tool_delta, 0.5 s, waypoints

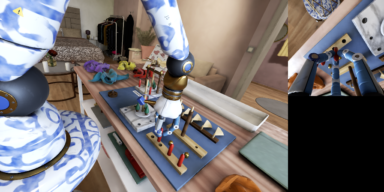R 109 325 356, 0 100 0, 57 0 82, 7, tips 0 -11 146, 11 6 146, -10 5 146. Base. Camera 408, 7 47 88, 99 -14 0

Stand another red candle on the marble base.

R685537471498500471493t500513493i483490489m517490489
